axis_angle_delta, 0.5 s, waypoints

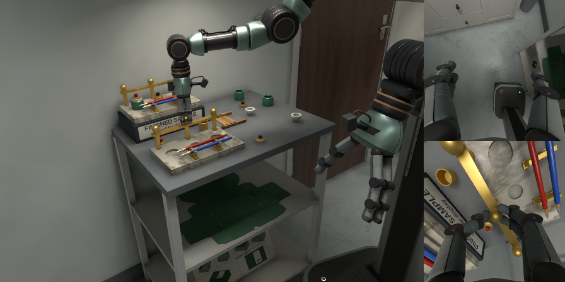R 593 -357 101, 0 -1 -100, 17 99 -1, 12, tips 0 -15 145, 12 13 146, -12 15 147. L 431 241 172, 42 0 -91, 0 -100 0, 126, tips 0 75 145, 12 -74 147, -12 -74 147. Base. Camera 782 636 534, -24 -85 -46, -95 30 -6

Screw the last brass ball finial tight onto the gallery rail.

right position: -0.1 0.0 0.1; rotation: -0.01 -0.01 -1.00 62.3; gripper: 0.0; thumb: 0.0 2.8 -1.5; index: 0.0 -2.1 -1.0; middle: 0.0 -2.4 -1.1
left position: 0.0 0.0 0.0
base: 0.0 0.0 0.0
